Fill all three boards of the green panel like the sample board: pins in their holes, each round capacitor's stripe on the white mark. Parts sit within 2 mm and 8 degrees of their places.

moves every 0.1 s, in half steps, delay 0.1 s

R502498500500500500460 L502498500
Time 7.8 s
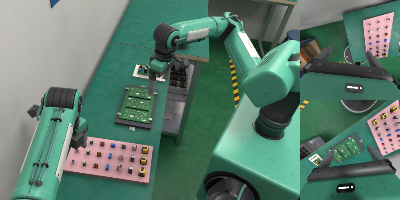C541 R529670474500600501449501414110e600629531 L462671382500600501550500587110e464629289

R498502496500500500460 L502498494
R490510492500498500460 L502498484
R468524483500494500460 L499498466
R442538469500490500471 L497498446
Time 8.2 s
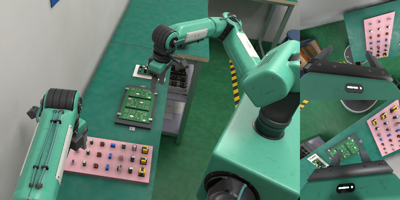C541 R527671473500600501450501413045e599630531 L462671380500600501550500586110e465630288

R415550455500484500500 L497500432
R399552448500482502500e391518464 L497500426
R391552444500480502500e387518454 L499500426
R389552444500480502500e387524446 L499498426
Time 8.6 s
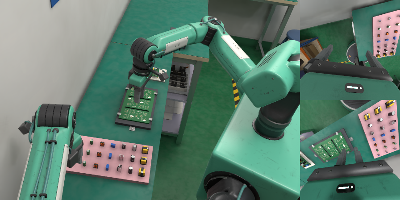C541 R508682464500600501461501408026e580633526 L460672366500600501550499587110e470633276

R387554444500480502500e393526440 L499498428
R387554446500480502500 L499496432
R389554446500480502500 L499498444
R389552446500480502500 L499496464
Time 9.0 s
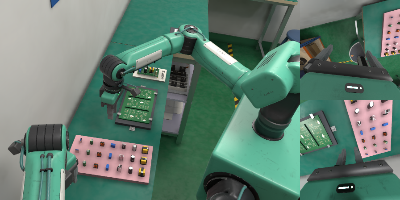C541 R483694452501600501475501403026e557638513 L459671351500600501550499586110e479637263

R397554450500482502500 L502498482
R409552457500484504500
R433540467498488504500
R462526483
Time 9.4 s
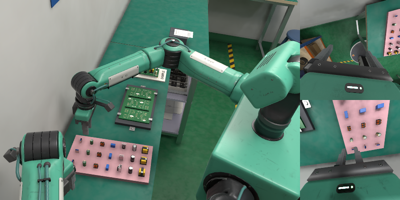C541 R462705441501600501488501401026e540645496 L459672347500600501550500586110e482638259

R486510494500498502500
R498502500
hold
hold
hold
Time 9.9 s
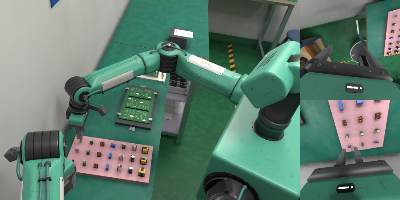C541 R458708440500600500489500401026e536648491 L459671347500600501550500587110e482638259

hold
hold
R506496502 L506496502
hold
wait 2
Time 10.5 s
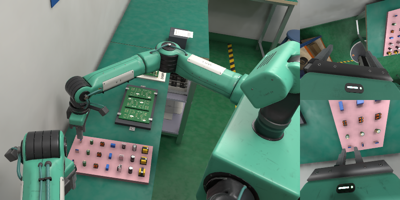C541 R459708440500600500489500401026e536647492 L459671347500600501550500587110e482638259

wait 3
R500500502
R498506504
R498520506
R500534504
R502538502
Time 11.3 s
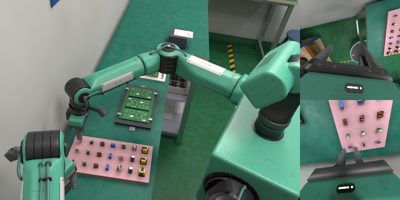C541 R458711441500600500489500401026e536649492 L459671347500600501550500587110e482638259

R502532500
R502522500
R502512500
R502504500
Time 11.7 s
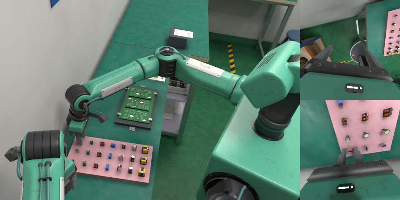C541 R458717441500600500489500401026e536653491 L459671347500600501550500587110e482638259

hold
R504498502500500500474
hold
hold
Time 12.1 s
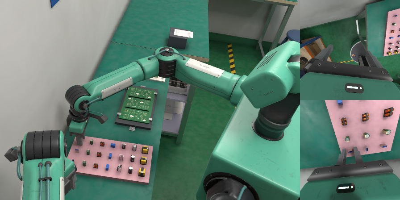C541 R458718441500600500489500401014e536653491 L459671347500600501550500587110e482638259

R502498500
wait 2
R502484500
R502466500
R504448502
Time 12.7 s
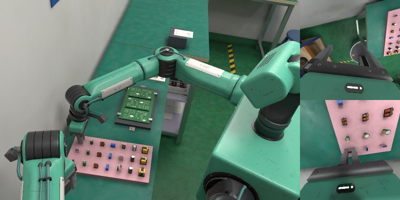C541 R458717441500600500489500401012e536652491 L459671347500600501550500587110e482638259

R510442506
R530458520
R555480537
R583494559
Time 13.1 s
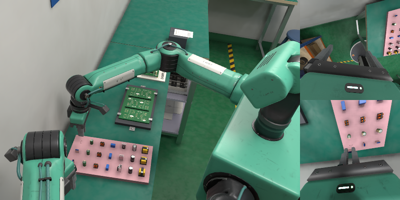C541 R460707442500600501489501401012e538647494 L459671347500600501550500587110e482638259

R601498570500502500500
R611498576500504498500e593492587
R615498578
R615498578500502498500
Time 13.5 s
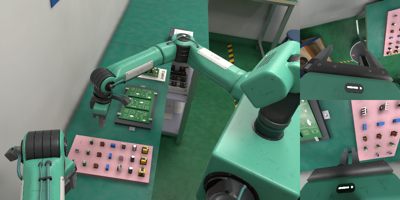C541 R480706456499600501488500401012e555646512 L459671348500600501550500587110e482638259

R613500578
R613500580500502498500
R611500578500504498500
R599498568
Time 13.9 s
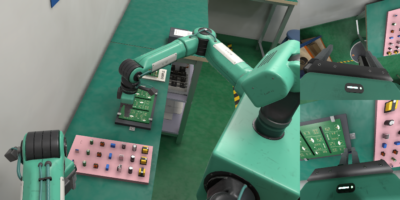C541 R504706473500600500487500401012e579646527 L459671347500600501550500587110e482638259

R581500555500502500500e592496525
R551508533
R524516516
R508524504
